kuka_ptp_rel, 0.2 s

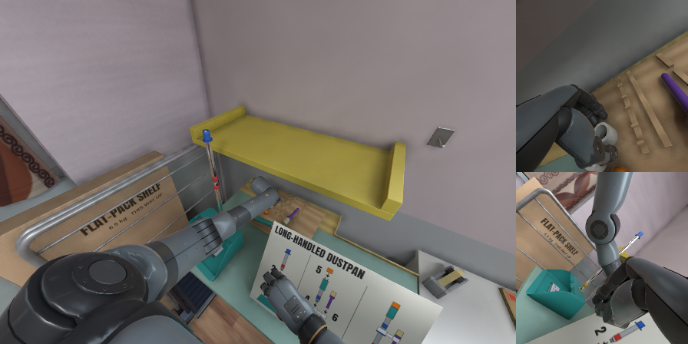R joints 45 49 -101 120 -70 -34 108, 310 113 1004, 39 55 -74, 21 73 65, 0, tips 15 42 121, 24 51 125, 6 52 125, -13 51 121. L joints 38 22 -27 46 22 -41 26, 724 294 850, 0 0 -100, -100 -9 0, 44, tips 17 -16 124, 26 -77 125, 6 -77 124, -15 -77 121. Torso joints 788. Head 29 38. Camera 126 42 1556, 69 38 -62, 48 -88 0

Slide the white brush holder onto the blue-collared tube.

R: PTP_REL {A1 0.01, A2 0.02, A3 0.02, A4 -0.02, A5 -0.04, A6 0.03, A7 0.07}
R: SET_thumb({thumb_x 1.1, thumb_y 1.4, thumb_z -0.3})
L: PTP_REL {A1 0.10, A2 -0.11, A3 -0.06, A4 -0.24, A5 -0.03, A6 0.11, A7 0.04}
L: GRIP(43.8)
